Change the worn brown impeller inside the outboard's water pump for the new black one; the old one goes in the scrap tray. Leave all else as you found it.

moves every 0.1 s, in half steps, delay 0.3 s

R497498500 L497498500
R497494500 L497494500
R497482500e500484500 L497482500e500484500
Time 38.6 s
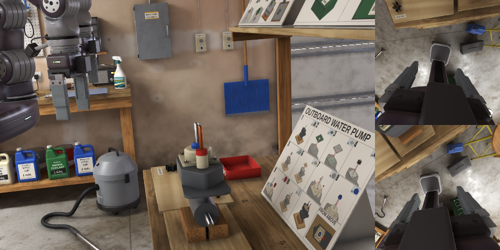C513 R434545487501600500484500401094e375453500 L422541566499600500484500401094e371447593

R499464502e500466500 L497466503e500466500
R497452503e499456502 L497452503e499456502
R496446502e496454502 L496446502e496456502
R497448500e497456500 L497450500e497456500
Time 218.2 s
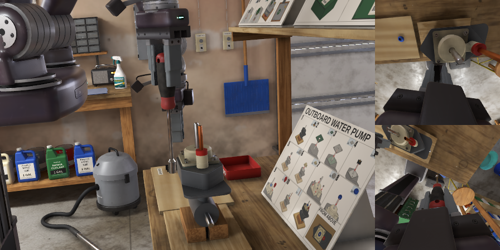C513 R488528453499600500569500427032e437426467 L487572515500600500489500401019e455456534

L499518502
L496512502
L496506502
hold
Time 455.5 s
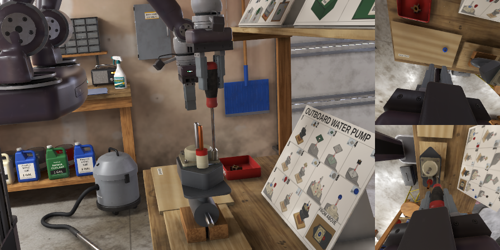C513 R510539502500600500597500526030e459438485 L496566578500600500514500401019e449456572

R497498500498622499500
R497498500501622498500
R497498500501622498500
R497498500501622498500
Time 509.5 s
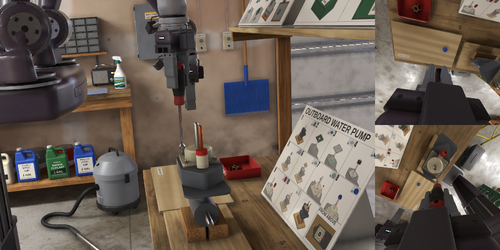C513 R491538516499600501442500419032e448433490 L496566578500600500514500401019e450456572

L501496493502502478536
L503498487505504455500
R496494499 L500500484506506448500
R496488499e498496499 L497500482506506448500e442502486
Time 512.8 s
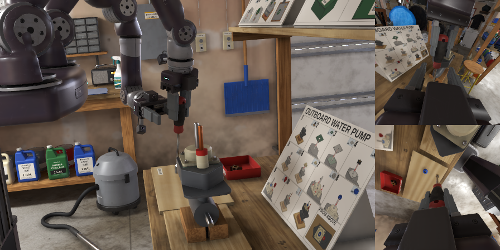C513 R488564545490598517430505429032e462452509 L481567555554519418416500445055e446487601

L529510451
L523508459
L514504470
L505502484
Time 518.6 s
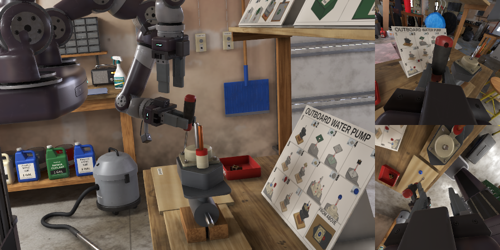C513 R485541526494599511449506414055e450434495 L497571555584522451450499413029e469495594

R471498389495472496500 L518528554477436541500
R469500392494472498500e466492457 L515528548469440539500
R467498391494472498500e470490460 L512532546463442539500
R469498392494472498500e479486465 L509536543460446540500
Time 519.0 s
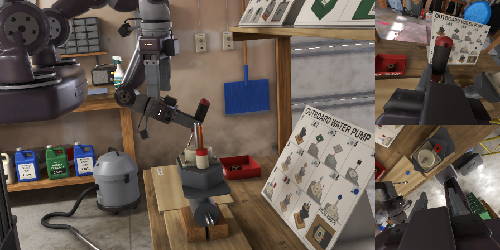C513 R479540503496600507470506405055e442429484 L502577568589545490495489401029e473488579

R472498392495472496500 L509542543457446540500
R472500392495472496500 L509546543457446540500
R472498395494472498500 L507548539460446540500
R473498400494474498500 L504550537463446539500
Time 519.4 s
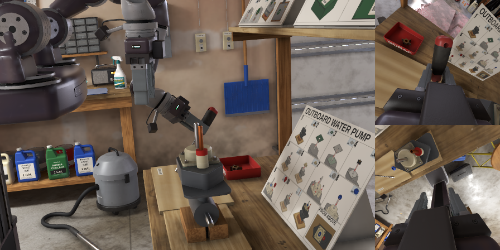C513 R473540480498600504490504401055e436426475 L505585577572569508540468414029e474479574

R477500420494480498500 L499554533467444540500
R483500442494486498500 L497554529471446539500
R490498468496492499500 L496544520479456529500
L496530515486470520500
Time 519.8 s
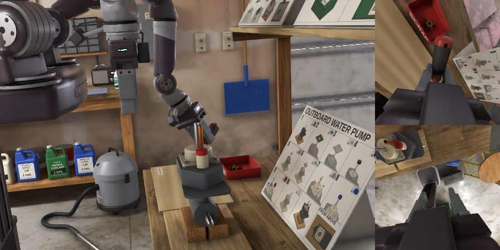C513 R469540459500600503509503400055e431425468 L507596585546588509578465448029e475476579

L494522511491478514500
L495520509493480512500
L498520509493480515500e515520510
L501520506491480514500e518520512
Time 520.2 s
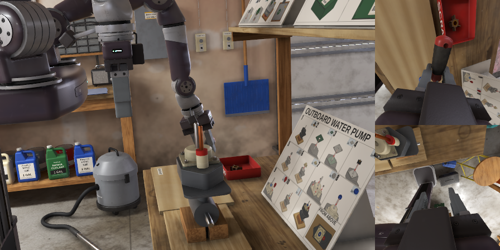C513 R467540453501600501514501401055e430425466 L507605589525597507595477478029e477482582

L499522502491482511500e509526505
Re500500500 L498522506497484510500e496528502
Re500498500 L497520507498484512500e494530501
L494518508498484512500
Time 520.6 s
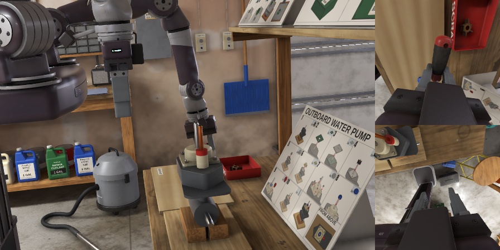C513 R467540453501600501514501401055e430425467 L507610591514599503599486493029e479486584

L495518503497484510500
L496520505497484510500
L499532504497488507500
L497552503496492505500
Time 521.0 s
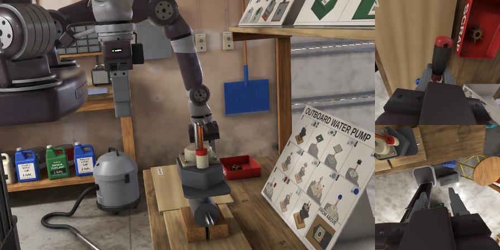C513 R467540453501600501514501401055e430425467 L506615592506600502600494505029e479492585

L497556500499496502500
L497538500
L497524500
L498514499
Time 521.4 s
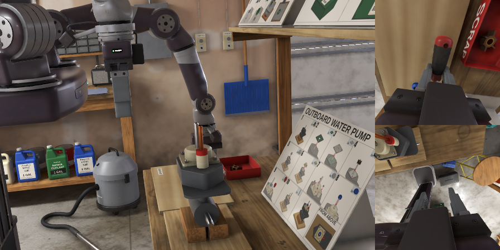C513 R467540453501600501514501401055e430425467 L506624593500600500599500513029e479501586

L498510499
hold
hold
hold
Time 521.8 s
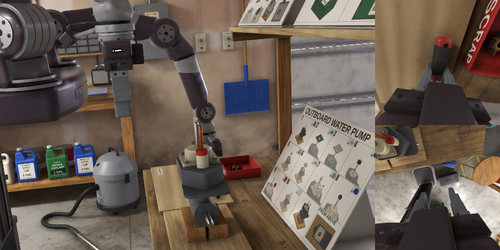C513 R467540453501600501514501401055e430425467 L506630593500600501599500513029e479508586

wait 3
R499500502 L496500502
hold
hold
R497498500
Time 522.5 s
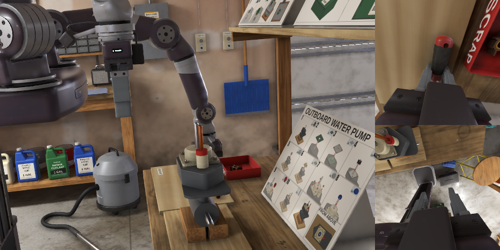C513 R467540453501600501514501401055e431425467 L506630593500600501599500513029e479509586

L497498500499500502517
hold
hold
hold
hold
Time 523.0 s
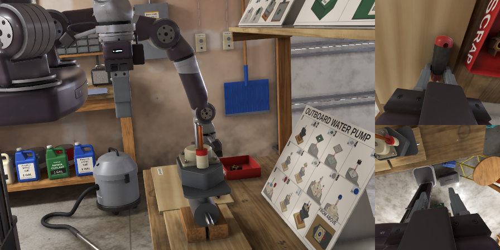C513 R467540453501600501514501401055e431425467 L506630593500600500599500513047e479509586

hold
L500476500
L498454499501500498496
L497440495501508498500
L493442487500520500500
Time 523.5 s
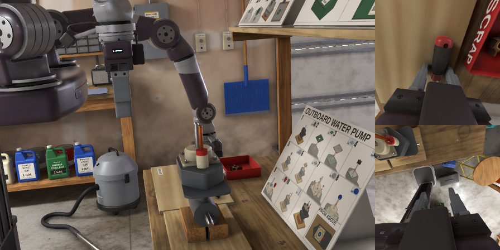C513 R467540453501600501514501401055e431425467 L506630593500600500599500513046e479509586

L490458477499540502500
L486480466500556503500
L483492461502564501500
L484496459500564500500
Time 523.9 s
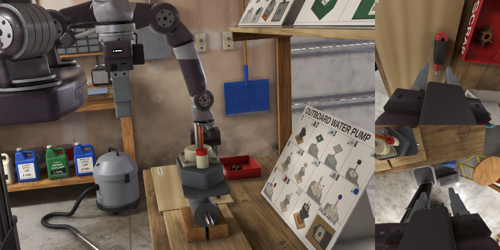C513 R467540453500600501514501401055e431425467 L505618591501600501600499504042e479498585

L482496459499566502500
L483496461500564500500
L483496461500564500500
L483496461500564500500
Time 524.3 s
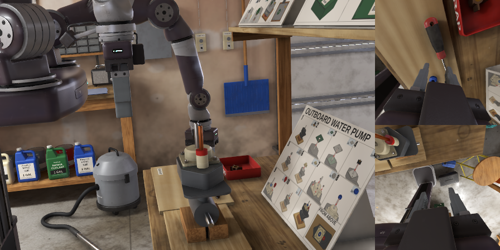C513 R467540453500600501514501401055e431425467 L502617583500600501591500458042e480494580

L485496462500564500500
L483496461500564500500
L483496461499564502500
L485500462500562500500
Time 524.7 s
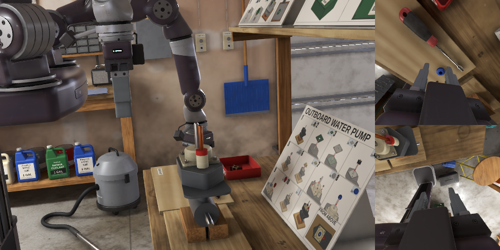C513 R467540453501600501514501401055e431425467 L499616575501600501561500421042e480492574

L487514474500544500500
L491528485500524500500
L497528495
L497520500500502500500
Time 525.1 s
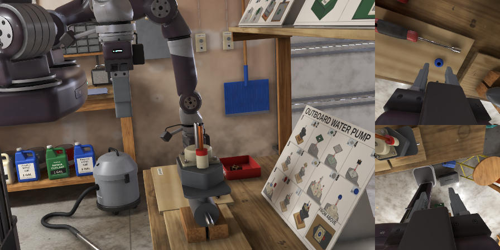C513 R467540453501600501514501401055e431425467 L496616567501600500520500402042e480491568

L499510502
L497502500
hold
hold
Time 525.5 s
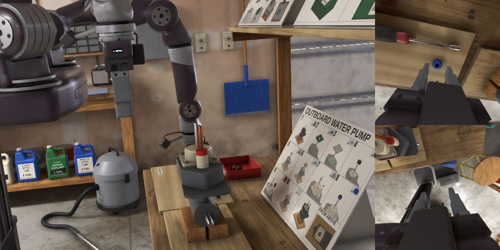C513 R467540453501600501514501401055e431425467 L496622566500600500514500401042e481496566

L496514499
L494528501
L494532501
L497526500
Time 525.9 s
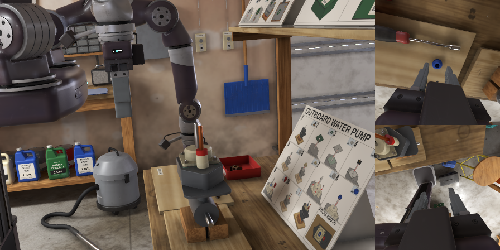C513 R467540453501600501514501401055e431425467 L496622566501600500514500401042e481496566

L496520499
L497512500
L497506500
hold
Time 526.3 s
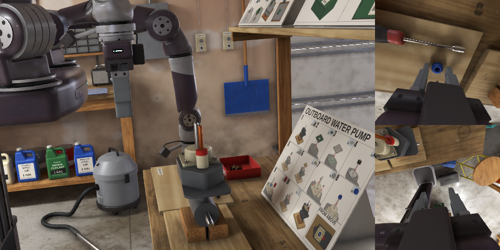C513 R467540453501600501514501401055e431425467 L495629566500600500514500401042e481503566

hold
L499498502500500500460
L499498502500500500460
L497498500500500500466
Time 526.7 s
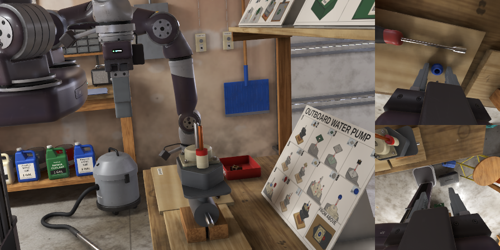C513 R467540453501600501514501401055e431425467 L495630566500600500514500401042e481504566

hold
hold
hold
L499474502
L499448502
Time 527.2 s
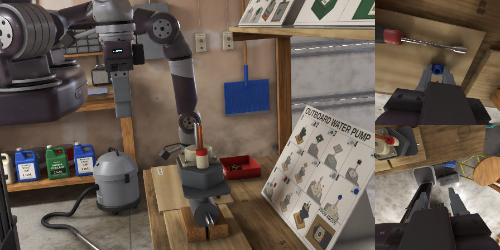C513 R467540453501600501514501401055e431425467 L495630566500600500514500401029e481504566

L498420499
L497402495
L498390490
L497390487
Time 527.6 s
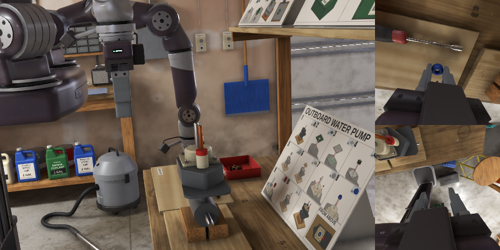C513 R467540453500600501514501401055e431425467 L495623566501600500514500401029e481499566

L497390485
L495392483
L495392483
L497390482
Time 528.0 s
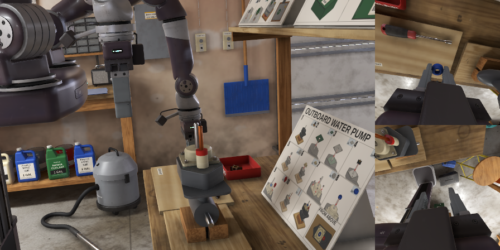C513 R467540453500600501514501401055e431425467 L495601564501600500514500401029e477478564

L498392470
L498398458e456424475
L501410439
L503424423
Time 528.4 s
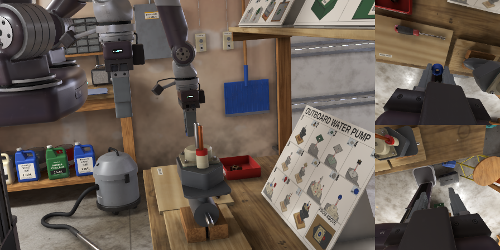C513 R467540453500600501514501401055e431425467 L495578560501600500514500401029e469459562

L505444409
L506456397
L506468391497500500500
L506476391
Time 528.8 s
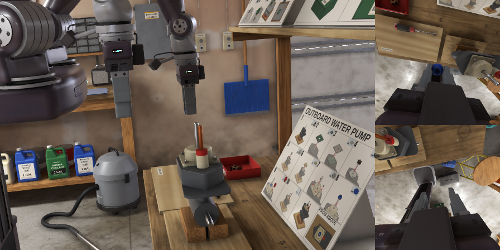C513 R467540453500600501514501401055e432425466 L495561546501600501514501401029e460445555

L506484397
L506488404
L505498421
L504510441
